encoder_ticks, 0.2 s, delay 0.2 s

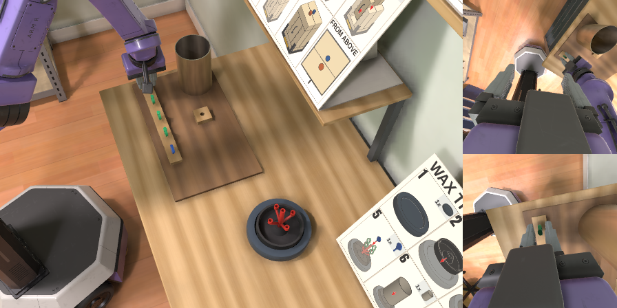R joints 147 4 4 125 34 -20 -89, 424 -185 49, 10 24 -96, 92 -40 -1, 22. L joints 128 5 75 76 94 110 -149, 462 -51 309, 0 0 -100, 0 -100 0, 94. Torso joints 729. Base. Camera -30 -946 1010, 39 39 -84, 71 -71 0
3716,2099,2089,3475,2435,1818,1041,22,3504,2109,2904,2916,3113,3296,349,94,729,0,0,2048

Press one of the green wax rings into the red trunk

3699,2104,2092,3472,2431,1839,1031,22,3503,2109,2904,2916,3113,3296,349,94,730,0,0,2048
